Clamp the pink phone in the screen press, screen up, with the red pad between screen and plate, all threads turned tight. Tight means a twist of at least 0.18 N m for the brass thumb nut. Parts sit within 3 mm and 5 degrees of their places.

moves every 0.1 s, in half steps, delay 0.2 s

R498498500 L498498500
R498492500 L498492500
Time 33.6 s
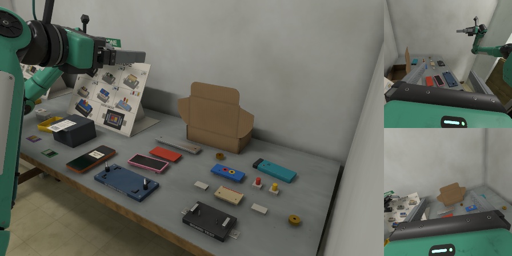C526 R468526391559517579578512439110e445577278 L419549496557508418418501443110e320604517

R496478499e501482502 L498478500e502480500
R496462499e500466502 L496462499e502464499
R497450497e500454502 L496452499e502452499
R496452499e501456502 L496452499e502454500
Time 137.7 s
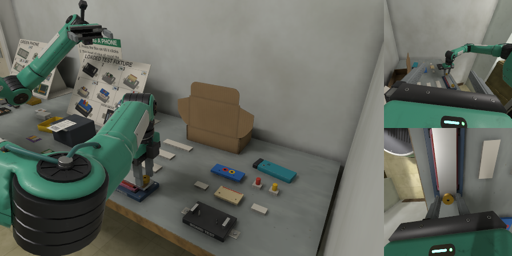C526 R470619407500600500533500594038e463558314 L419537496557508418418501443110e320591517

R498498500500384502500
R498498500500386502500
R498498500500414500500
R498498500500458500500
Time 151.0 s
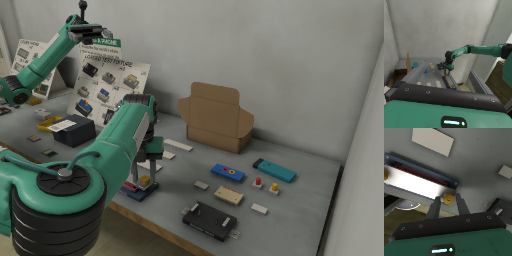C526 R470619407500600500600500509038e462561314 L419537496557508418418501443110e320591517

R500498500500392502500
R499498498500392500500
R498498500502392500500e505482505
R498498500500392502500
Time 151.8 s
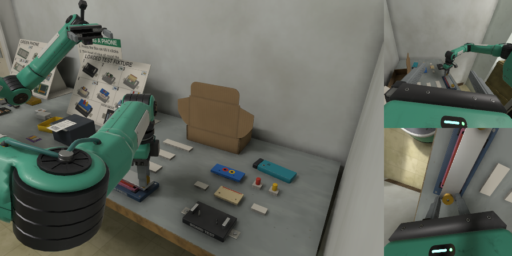C526 R470619407500600500491500600038e464556314 L419537496557508418418501443110e320591517

R498498500500392502500
R498498500500418502500
R498498500500460500500
hold
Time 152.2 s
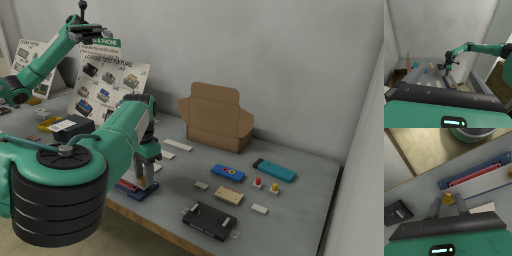C526 R470619407500600500423500564038e464554314 L419537496557508418418501443110e320591517

hold
R499498498500502500462
hold
hold
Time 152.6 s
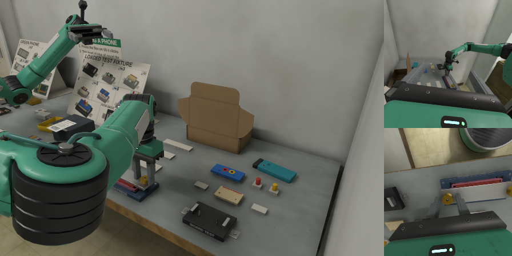C526 R470619407500600500413500549038e464554314 L419537496557508418418501443110e320591517

hold
hold
R498498500500528500500
R498498500500570500500
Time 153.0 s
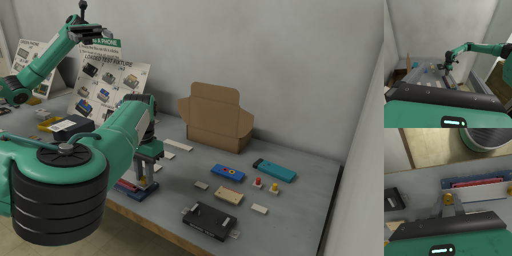C526 R470619407500600500413500550025e464554314 L419537496557508418418501443110e320591517

R498498500500602500500
R498498500500610498500
R498498500500612498500
R498498500500612498500e500506502
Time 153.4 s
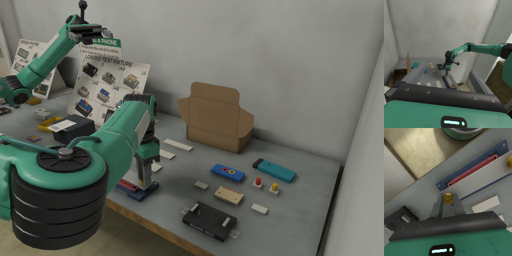C526 R470619407500600500450500587025e464555314 L419537496557508418418501443110e320591517

R498498500500612498500
R498498500500612498500
R499498498500612498500
R499498498499612498500
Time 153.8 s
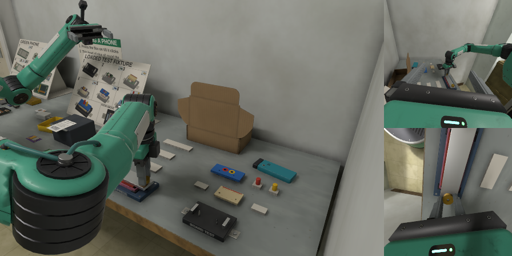C526 R470619407500600500528500596025e464557314 L419537496557508418418501443110e320591517

R499498498499612498500
R497498497500612498500
R497498497500612498500
R497498497500612500500e499506504
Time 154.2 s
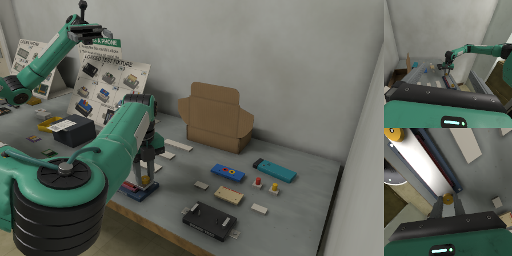C526 R470619407500600500589500546025e463560314 L419537496557508418418501443110e320591517

R497498497498612500500
R497498497498612500500
R495498497499612498500
R495498497499612498500
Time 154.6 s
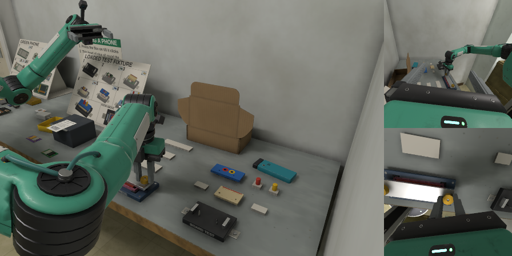C526 R470619407500600500595500467025e462562314 L419537496557508418418501443110e320591517

R495498497498612500500
R495498497498612500500
R494498499498612500500
R494498499498610500500
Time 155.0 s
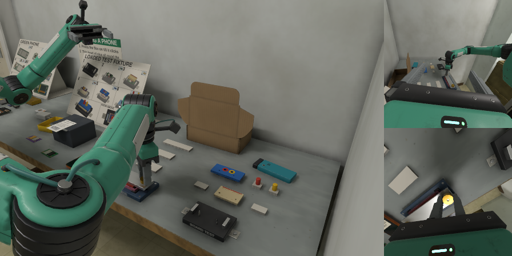C526 R470619407500600501541501409025e461565314 L419537496557508418418501443110e320591517

R494498499498610500500
R494500499500612500500
R494500499500614500500e496514507
R494500499500612500500
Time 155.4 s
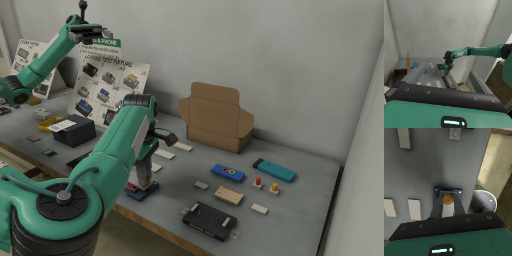C526 R471619407500600500464500407025e460568314 L419537496557508418418501443110e320591517

R494500501500586500500
R496498499498544500500
hold
hold
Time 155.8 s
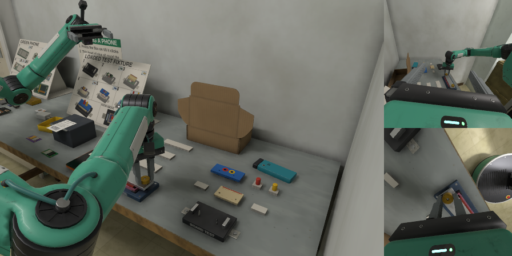C526 R470619407500600501414501449027e459571314 L419537496557508418418501443110e320591517

R497498497500502502523
hold
hold
hold
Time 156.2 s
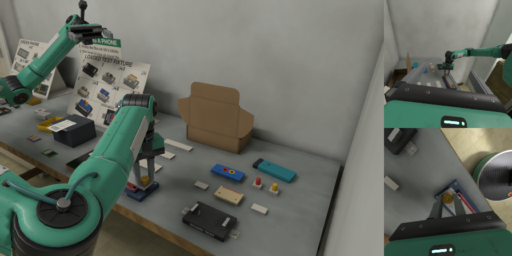C526 R470619407500600500413500451027e459572315 L419537496557508418418501443110e320591517

hold
hold
R498494500
R498476500
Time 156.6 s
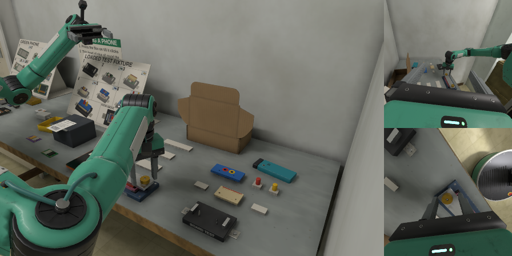C526 R470619407500600500413500451050e459572315 L419537496557508418418501443110e320591517

R497452497502500499500
R491432494506500491500
R484424490510500484500
R479424485516500477500
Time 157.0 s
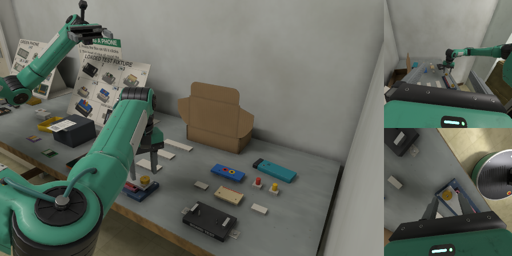C526 R470613407501600501413501451050e460570314 L419537496557508418418501443110e320591517

R474428481519500474500
R472430479521500472500
R472430481521500472500
R472432481519500472500
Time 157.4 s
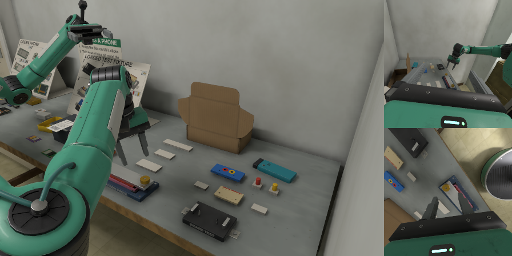C526 R465598404518598512415522453050e460565307 L419537496557508418418501443110e320591517

R474436481519500474500
R479448487515500479500
R484464490510500486500
R491480494506500493500
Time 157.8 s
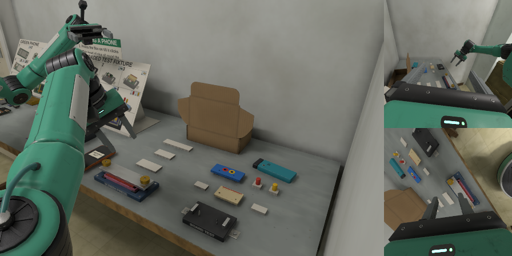C526 R460584400537589526421544458050e458560299 L419537496557508418418501443110e320591517

hold
R498498500
Re503492505
hold
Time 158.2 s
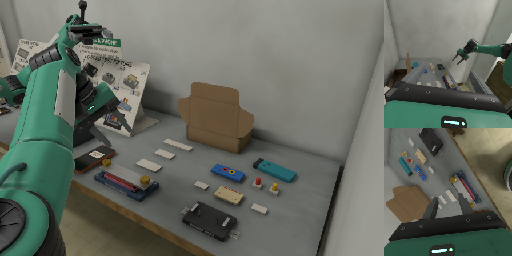C526 R458581399541587529423550459050e457559296 L419537496557508418418501443110e320591517

hold
hold
hold
hold
